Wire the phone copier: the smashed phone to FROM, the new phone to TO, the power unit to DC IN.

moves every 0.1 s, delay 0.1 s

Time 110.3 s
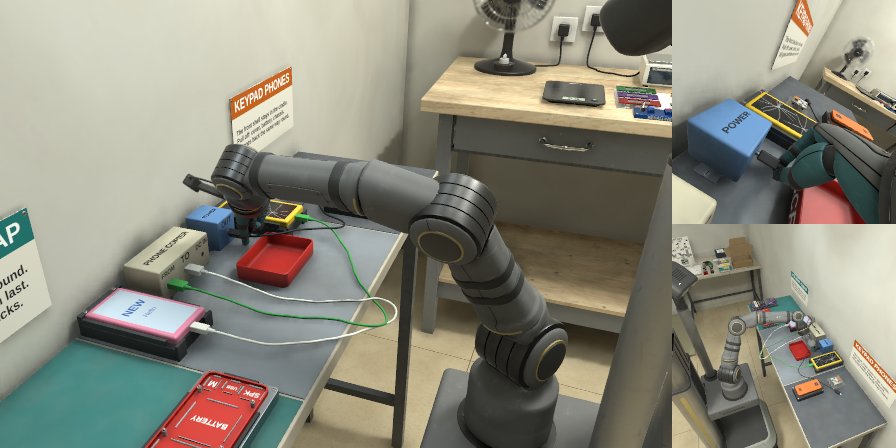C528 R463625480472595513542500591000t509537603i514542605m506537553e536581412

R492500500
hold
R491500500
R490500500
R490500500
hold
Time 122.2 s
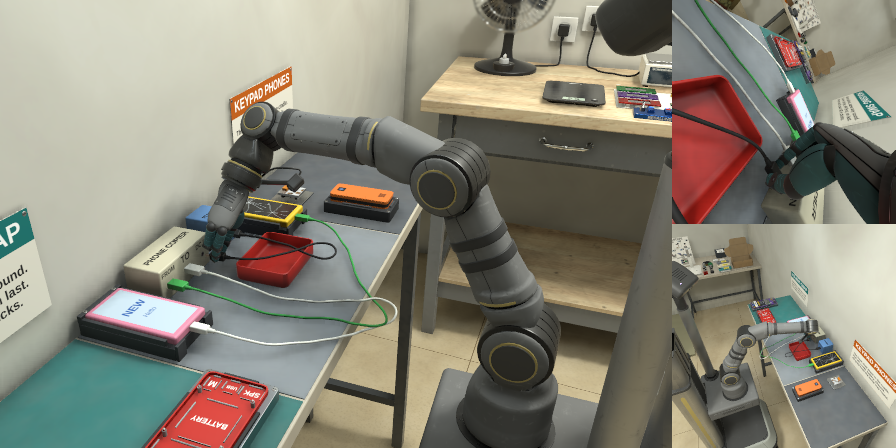C528 R454622460471595511466500406003t513526604i514546606m506538553e540579439

R496499502
R498500502
R499500503
R500500504i501492497
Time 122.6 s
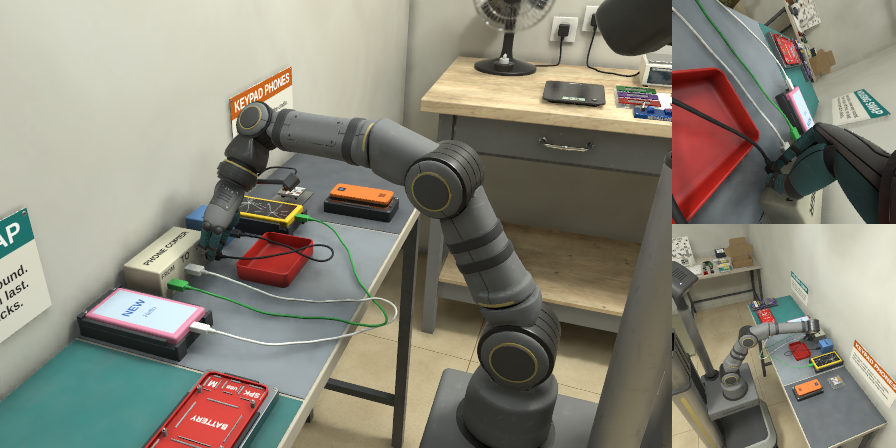C528 R453622460471595511466500406003t513526604i514546606m506538553e539580440

R500500504
R498500503
R497500501t501510497i501490496
R496500500t501512496i502487495
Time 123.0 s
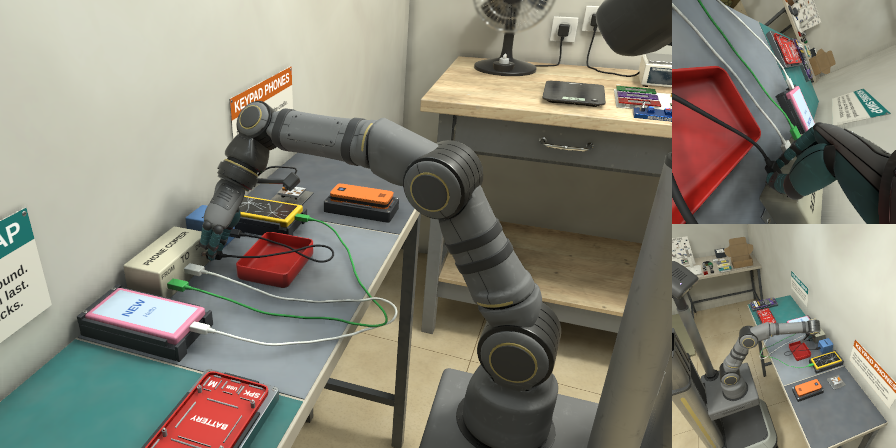C528 R453622461471595510466500406003t514526604i514546606m506538553e538580440

Rt501514496i502486495
Rt501516495i503484494
Rt501518494i503482492
Rt501519493i504480491
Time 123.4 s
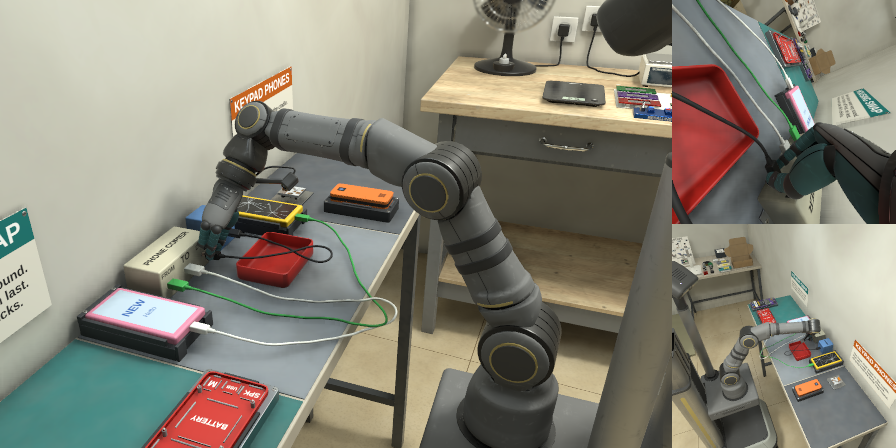C528 R452622461471595511466500406002t514527604i513546606m506538553e538581440

Rt501522491i504477488
R498501503500496501500t502524489i504475486
R497502504500493501500t502525489
R496503505500490500500i505475486
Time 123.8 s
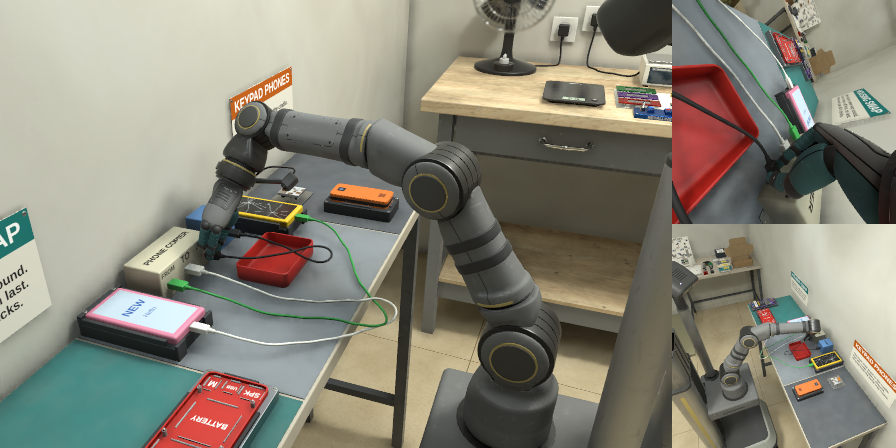C528 R452622461471595510467500406002t515527604i514545606m506538553e537581440

R494503505500491500500i505474486
R493503505500492500500
R493502505500494500500
R492502506500495500500
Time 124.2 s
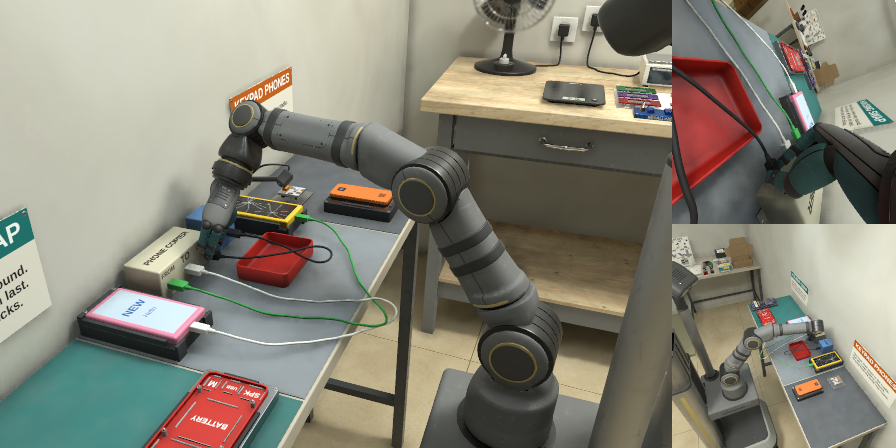C528 R452622462470595507477500403001t516528604i514546606m506538553e534584443

R492502506500496500500t498523490
hold
R494503505
hold
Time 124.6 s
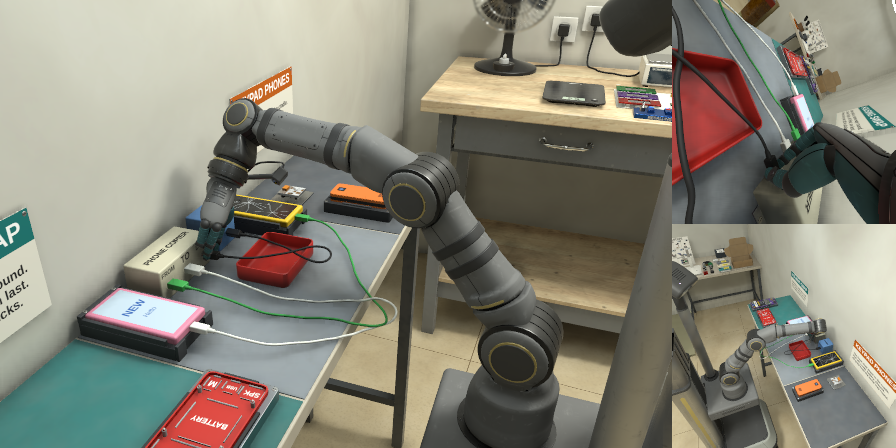C528 R451622462470595505483500401000t519529603i514547606m506538553e531586445

hold
hold
R497502503
R498501502
R500501501
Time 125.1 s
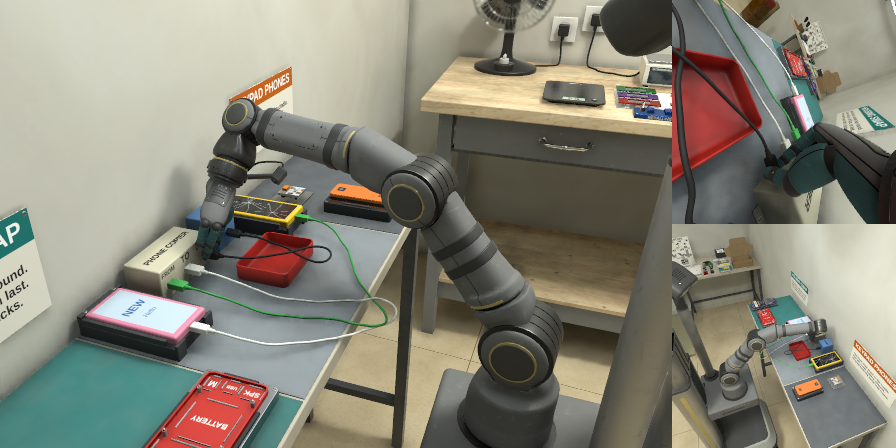C528 R451622462470595504484499401000t519530603i514547606m506538553e531587445

R501500500t497522491i506472485
hold
hold
hold
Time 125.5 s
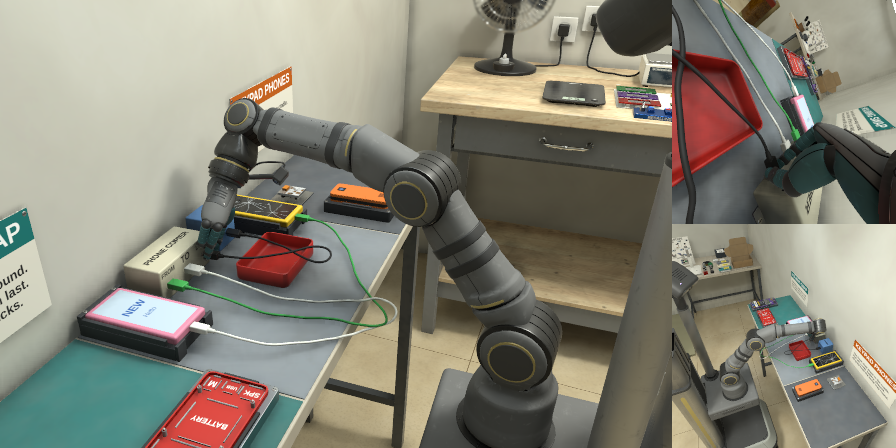C528 R451622462470595505483500401000t519529604i513547606m506538553e532585445

R500500501500499500500t498518493i504479490
Rt499506498i501492497
Rt500499500i500501500
Ri500501500
Rt500498500i500501500
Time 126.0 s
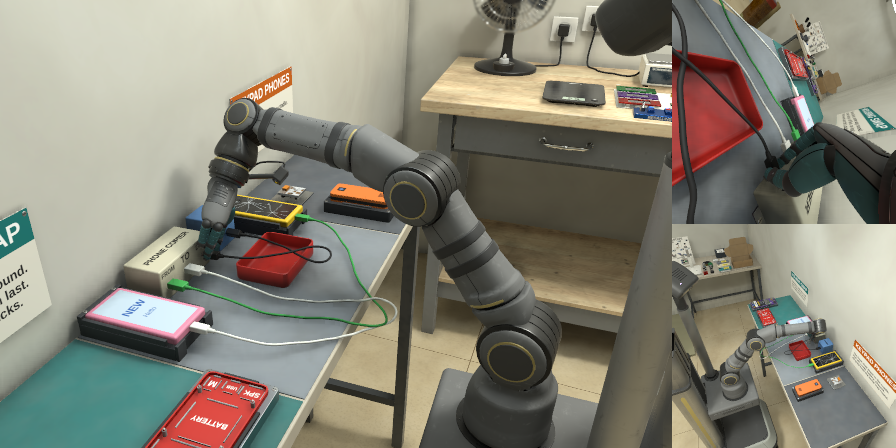C528 R451622462469595505484500401001t519529604i513548606m506538553e532585445

Rt500498500i500501500
Rt499494500i500506499m500500501
Rt496490500i499513498m500500503
Rt495492500i499510499m500499505
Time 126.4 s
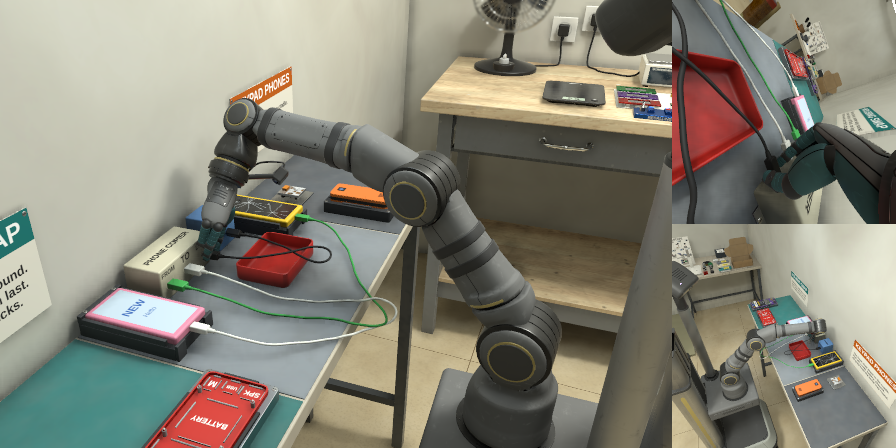C528 R451622462470595505484500401008t518524604i513552606m506538553e532586445

Rt496497501i500505500m500497505
Rm499499506
Rt498501500
hold
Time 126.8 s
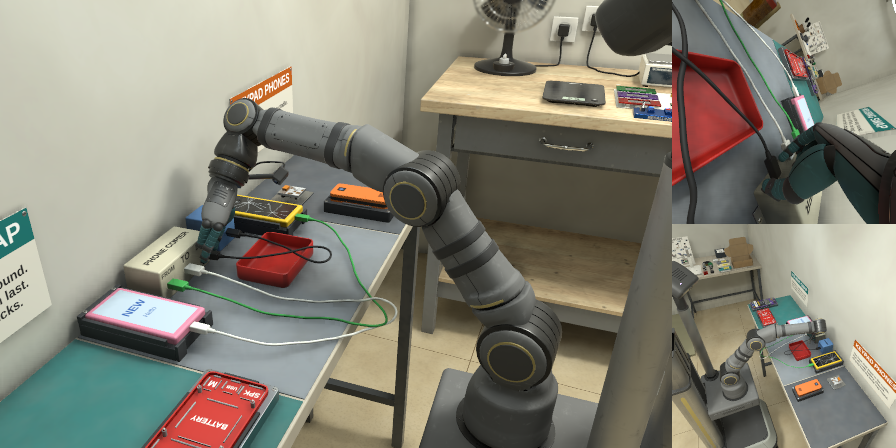C528 R451622462470595505484500401017t514519605i513560605m505536560e532586445

R500497500t499500500
R500494500m500500501
R501489500
R502486500
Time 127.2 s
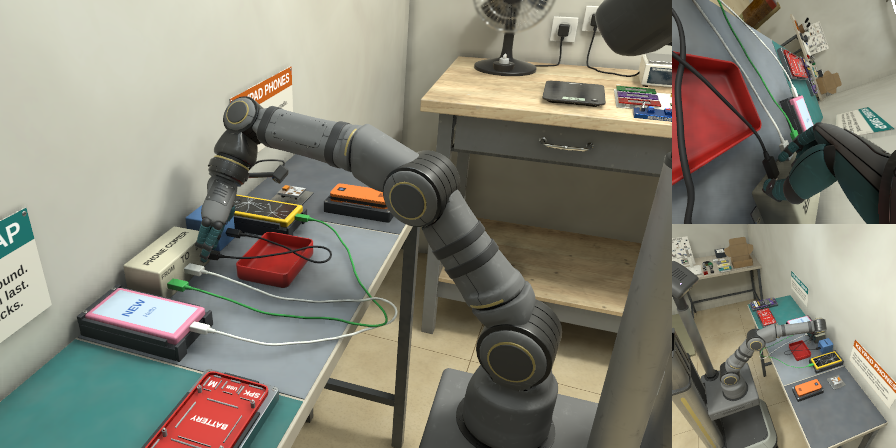C528 R451621462470595505484500401017t513519605i513560605m505536562e532586445

R502486500
R502488500
R501493500
hold
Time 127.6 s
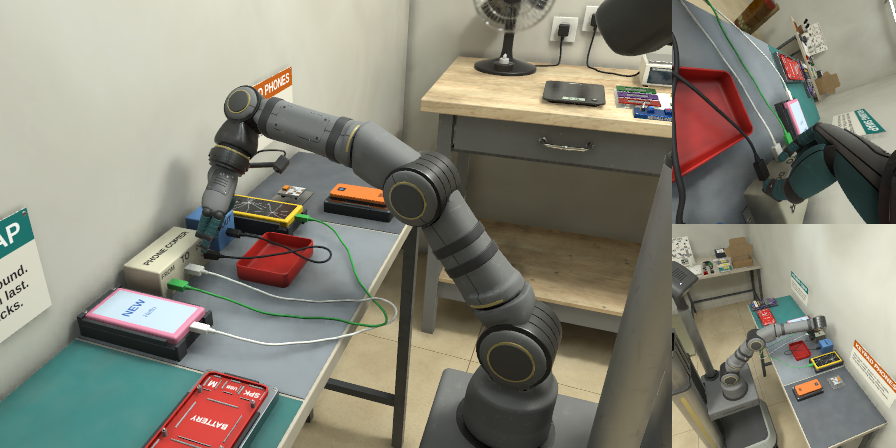C528 R452616462470595505484500401017t513519605i513560605m505536562e532586445

hold
hold
R503502499500502500500t500501500
R507504498500503500500t500508499i500493499m500501499
R511508496500505500500t500502500i500498500m500501500
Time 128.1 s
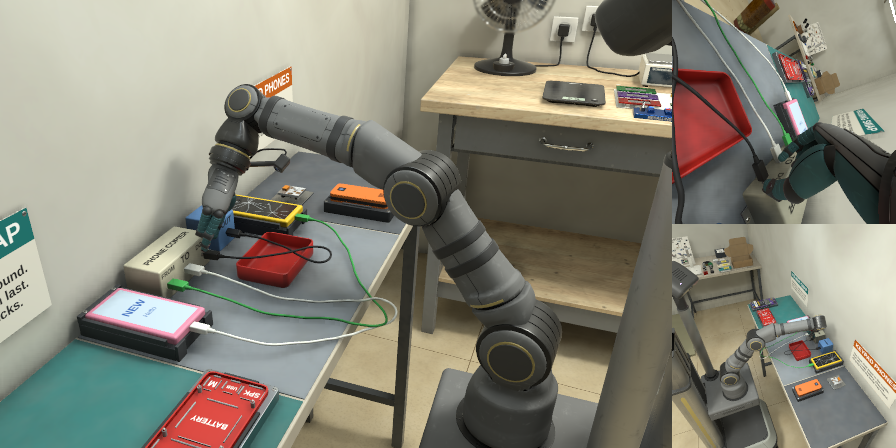C528 R452616462470595505483500401016t513519605i513560605m505536562e532585445

R514511496500506500500t500506499i500495499
R512515496501507500500t501514496i502486496m500500499
R508516498501507500500t500503499i500497499m500500501
R504515499500505500500t500495501i499504501
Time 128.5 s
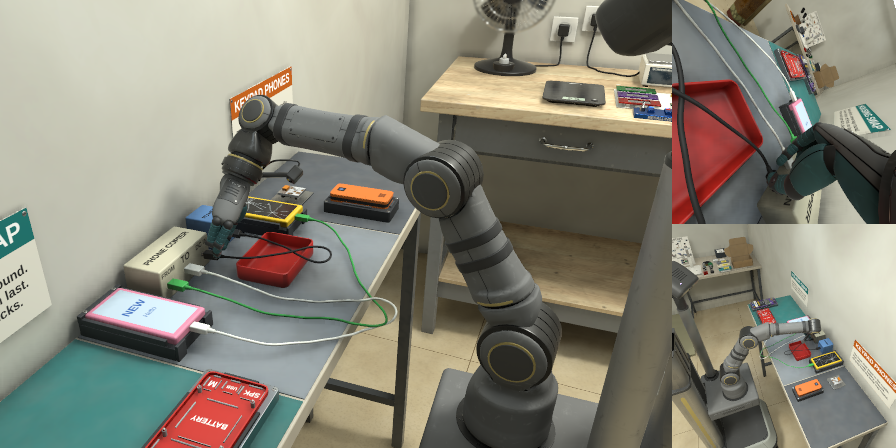C528 R456620460470595508476500403000t513530603i514549603m505537561e539580441

R501513500500504500500
hold
hold
hold
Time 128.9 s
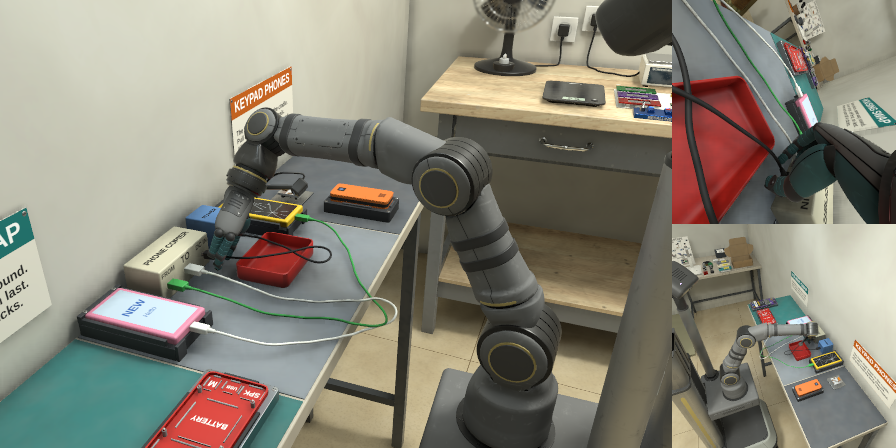C528 R457624460470595509472500404010t513523604i513556605m505537563e541579439

hold
R499501501t500505500i500497500
R499501501499499499500
Rt500505500i500496500
Rt500504500i500496500
R500500500500500500500t500504500i500496500
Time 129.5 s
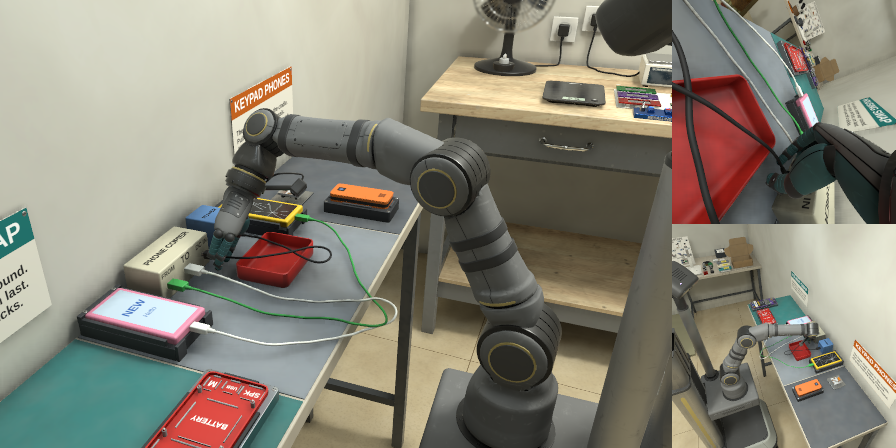C528 R457625460471595508472500404005t513527604i513553605m505537563e540579440

Rt499504500i500496500
Rt500504500i501496500
Rt500504500i501496500
R499499501t500504500i500496500
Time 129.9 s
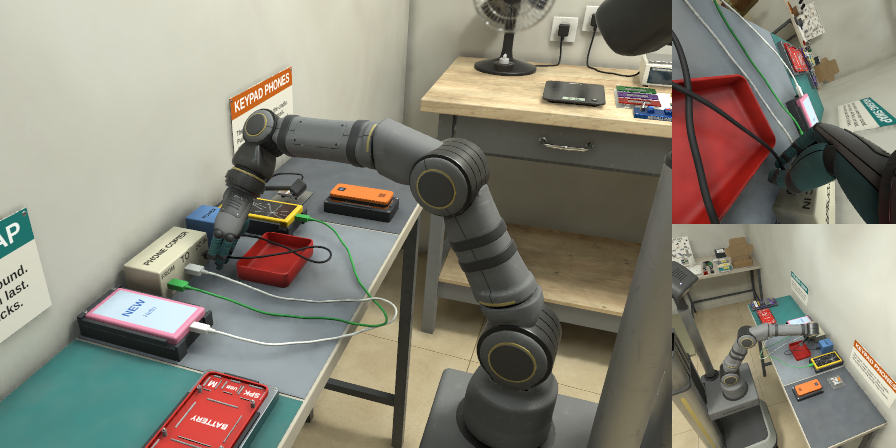C528 R457625460471595508472500404000t513531604i513548605m505537563e540579440

Rt500504500i500496500
R498500501i500496500
R497500501t500505498i501495498m500500499
R497500501t500511495i502489495m500500497
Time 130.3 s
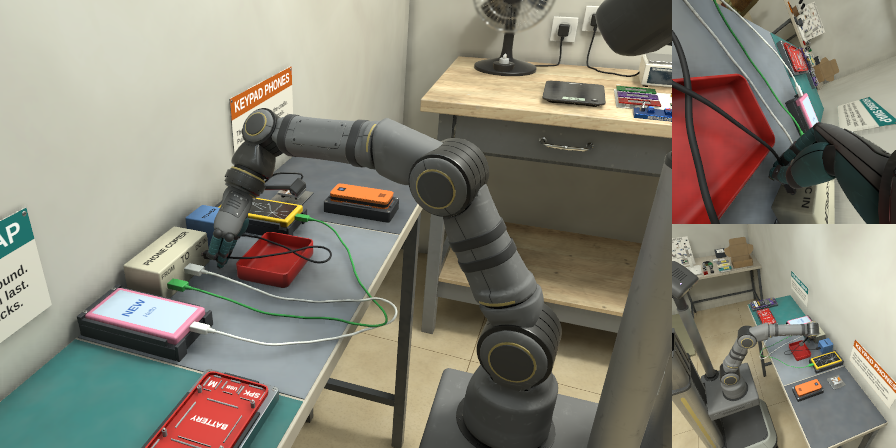C528 R456625460471595508472500404000t513534605i514545606m505537563e540579440

R497500501t501517492i503484492
R497500501t500516493i503486493m500500497
R498500501t500516492i503485492m500500497
hold
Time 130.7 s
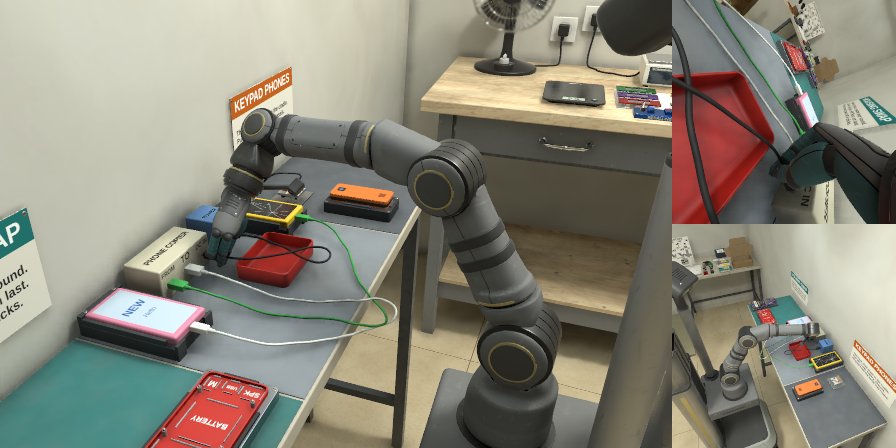C528 R456625460471595508472500404000t515537604i514543605m505537560e539580440

Rt499516493m500500497
hold
Rm500500498
R498500501m500500498
R497501502m500500498
R496502502m500500498
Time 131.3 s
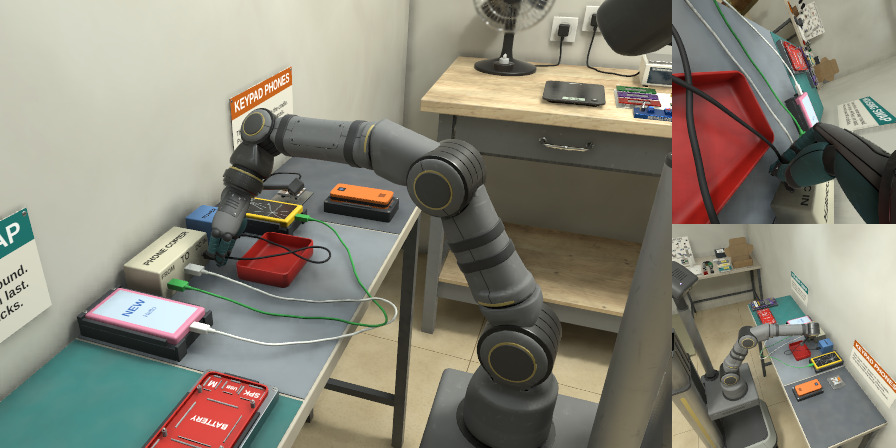C528 R456625461471595508472500404000t516537603i514543604m505537555e539580440

R495502503m500501498
R494501503
R494501503
R494500503
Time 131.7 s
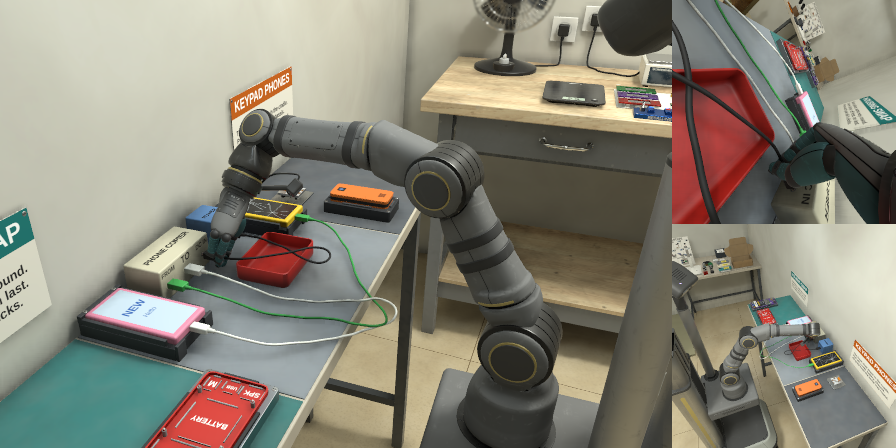C528 R455625461471595508473500404000t518538603i514543604m505538553e538580441

hold
hold
hold
R495500505
R494500506
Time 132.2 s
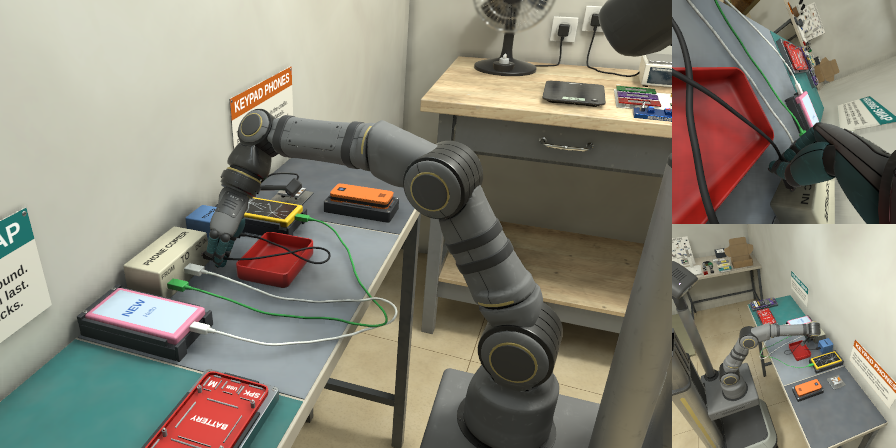C528 R455625461471595508473500404000t519539603i514543604m505538553e538581441

hold
R493501506
R492501506
R492501506
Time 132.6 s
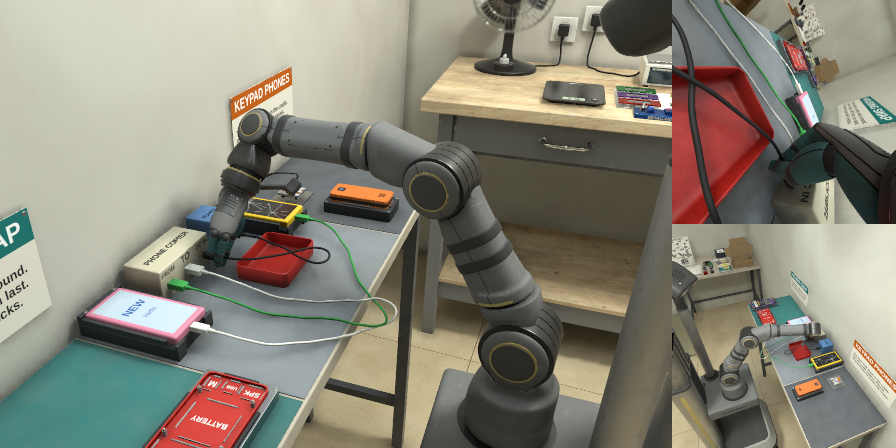C528 R455625461471595508473500404000t519540603i514543605m505538553e538581441

hold
R494499504
R494499504
hold
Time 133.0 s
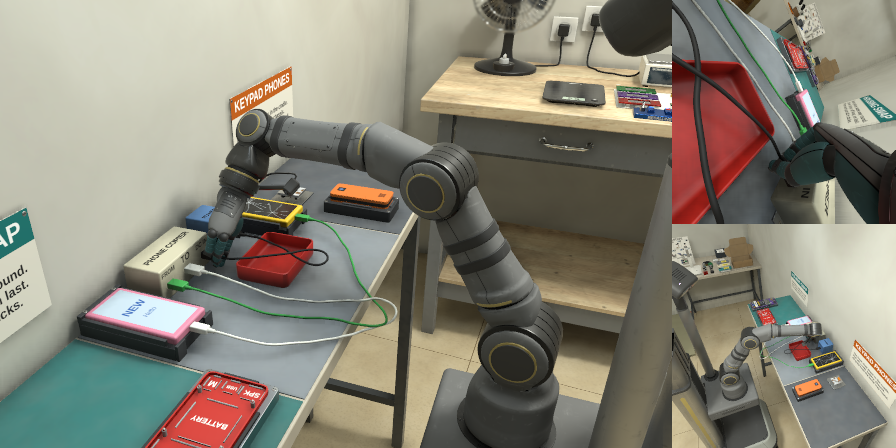C528 R454626462471595508473500404000t519540603i514544605m505538553e537582442

hold
R496499503t495510495i502486494m500499501
R498500502t494498499i500498498m500499504
R500500501t493484502i498511501m500498507
R501500500t493480502i497515501m500500505
R501497500i497517501m500500503
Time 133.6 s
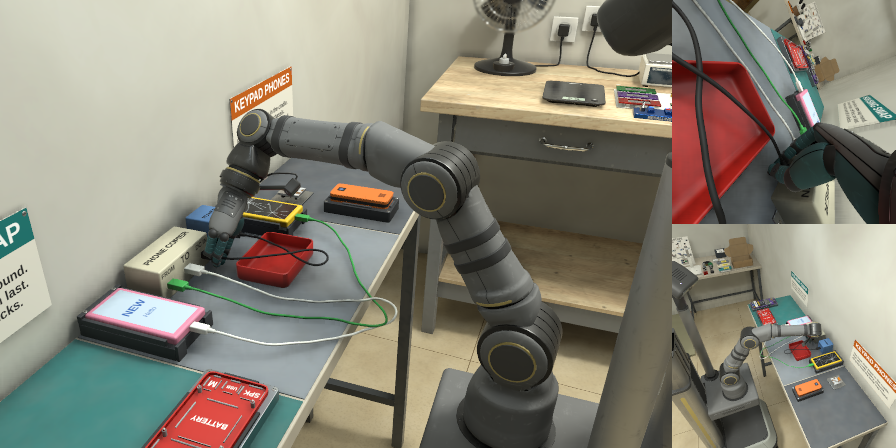C528 R454626462471595508473500404000t518535603i515545604m505537557e537581442

R500493499i497515500m500500502
R502488500i499504500m500500502
R502484500i501499500m500500502
R502481500t500499500i501497500m500500502
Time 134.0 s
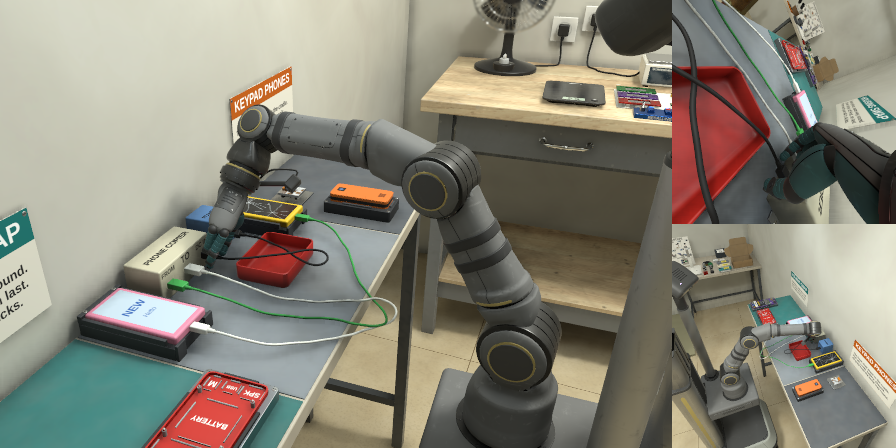C528 R454623462471595508472500404017t513520604i512562605m505536560e538581441

R501479500
R501482500
R501486500
hold
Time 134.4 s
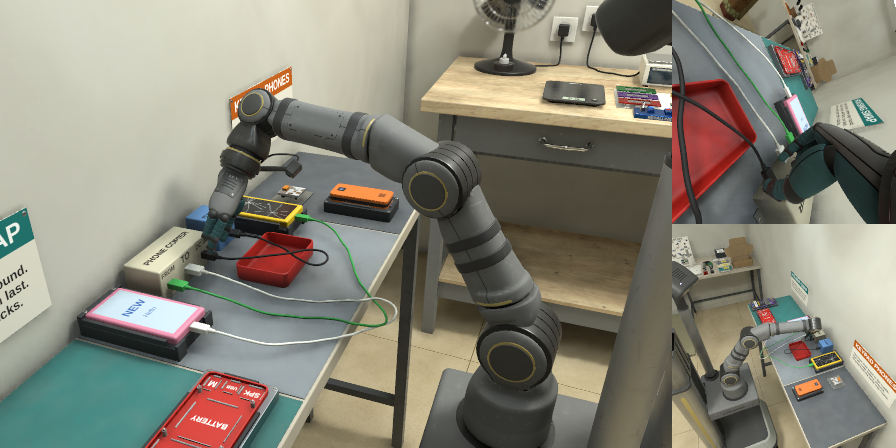C528 R455617462471595509472500404016t513519604i513560605m505536562e538581441

hold
R500499500
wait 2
R500493500t500494500i500505500
R503484499t500488500i500511500
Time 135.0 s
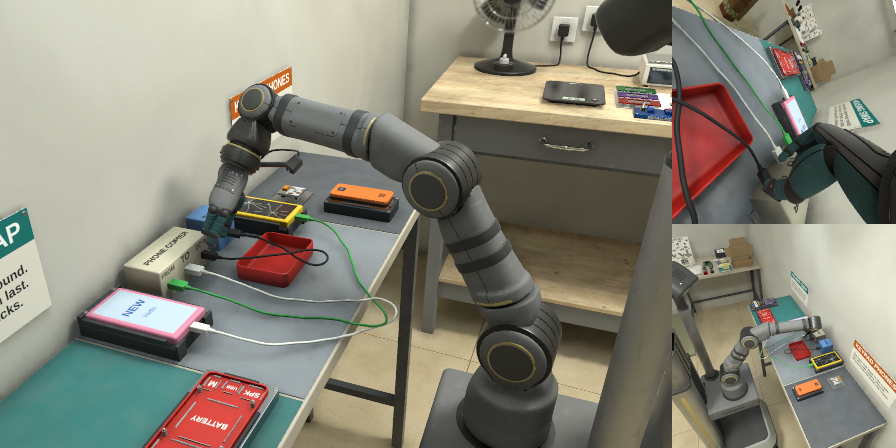C528 R455615461471595508472500404016t513519604i513560605m505536562e538581441

R514472495t500484500i500516500
R529465490t500482500i500517500
R548464483t500482499i500517499
R561468479t500486498i500512498
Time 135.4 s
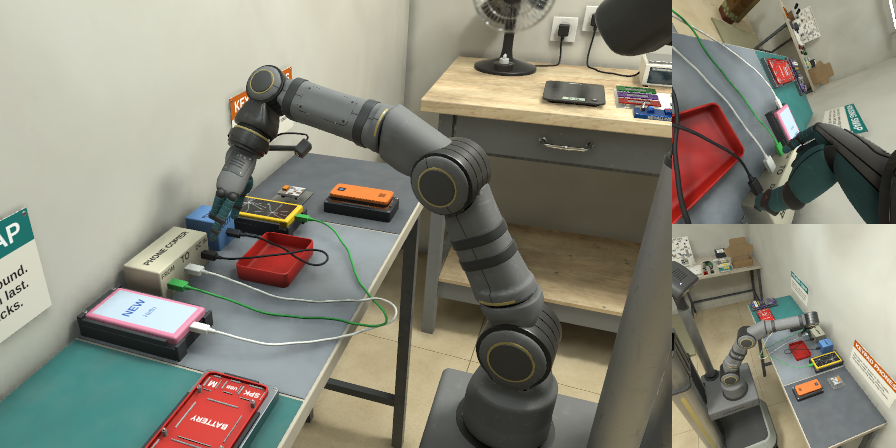C528 R459608460471595509472500404040t513504605i513577606m505536562e541579440

R568472476
R568475476t500496499
R559479479i500503499
R548484483
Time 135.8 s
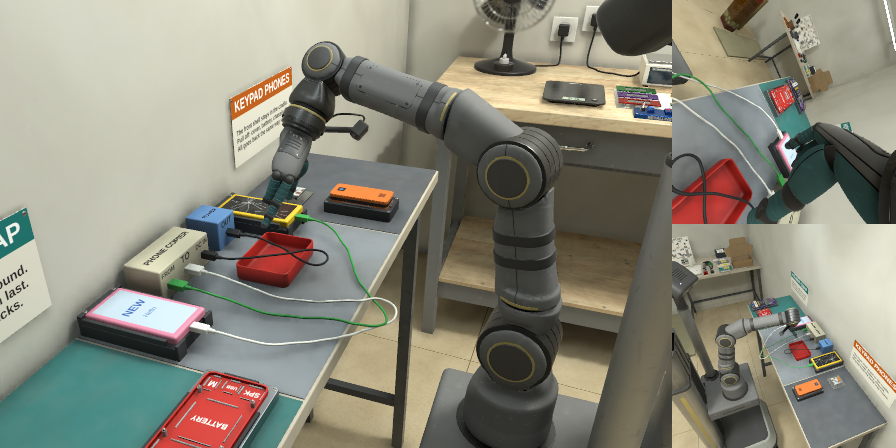C528 R480597452470595509472500404058t513490603i513585605m505536562e560572430

R533489489
R521493493
R510496497
hold
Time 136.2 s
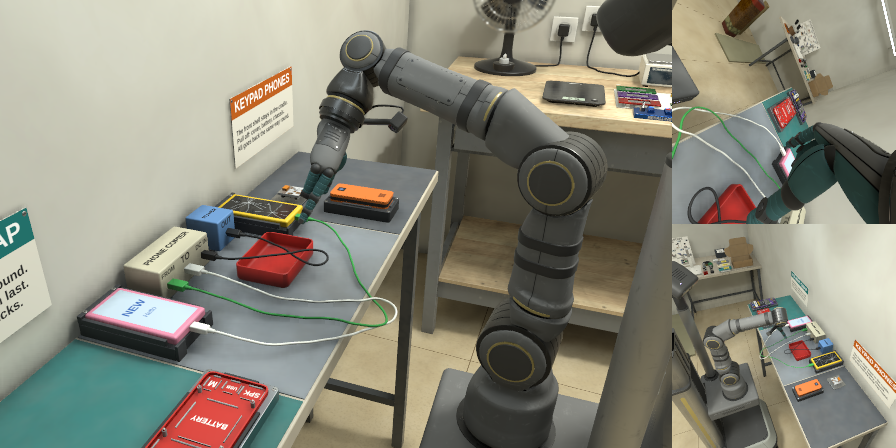C528 R495592447471595509472500404061t512489603i513588604m505536562e572571424

hold
hold
hold
hold
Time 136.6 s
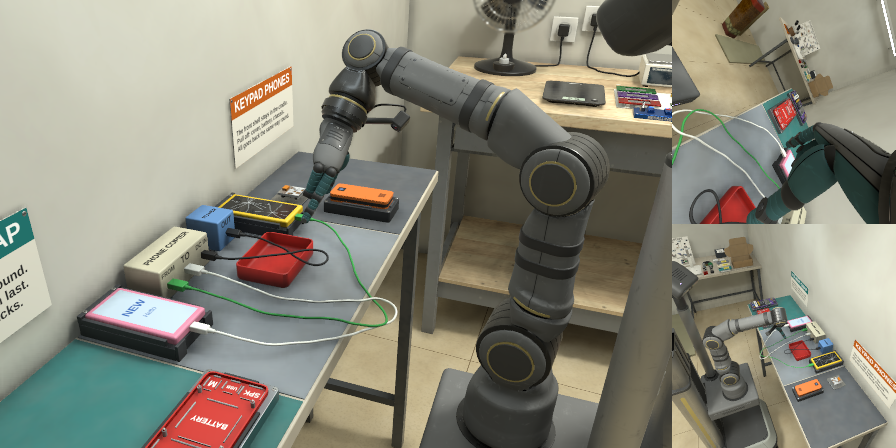C528 R495592447471595509472500404061t512489603i513588604m505536562e572571424

hold
hold
hold
hold
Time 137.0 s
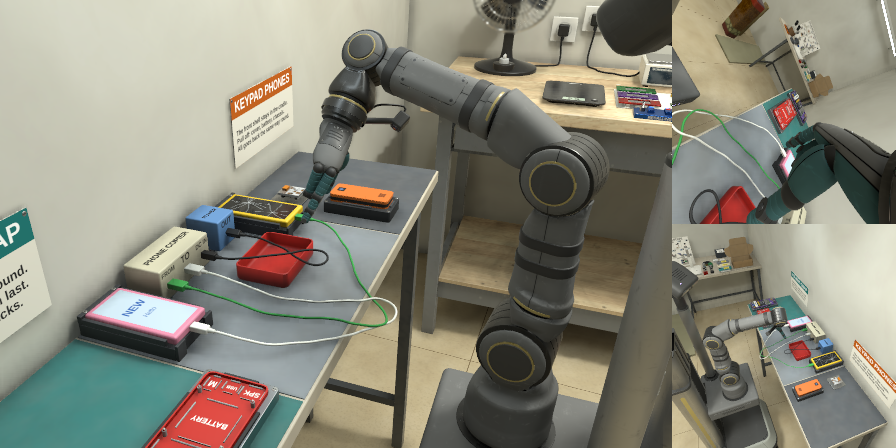C528 R495592447471595508472500404061t512489603i513588604m505536562e572571424

hold
hold
hold
hold
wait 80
done
